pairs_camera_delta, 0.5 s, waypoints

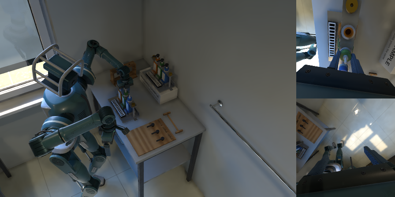R -178 215 1349, -1 69 72, -11 72 -69, 110. L -167 -47 2098, -1 69 72, 92 -27 28, 32. Base. Camera 1640, 1 -69 -72

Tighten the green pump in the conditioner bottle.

R: position x=+0 y=+0 z=+0 | L: position x=+0 y=+1 z=+0 rotation rx=-0.5 ry=+46.8 rz=+48.6 grip=-11
